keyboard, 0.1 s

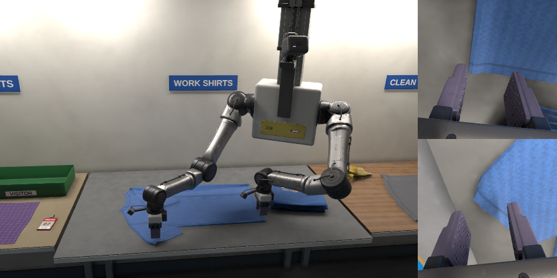R -206 882 1234, -1 100 0, -13 0 99, 44. L 271 887 1427, 0 100 0, -13 0 99, 44. Base. Camera 944, 1 35 94, 100 -2 0

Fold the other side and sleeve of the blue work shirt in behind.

R> a2 f4 s1 L> f4 s2
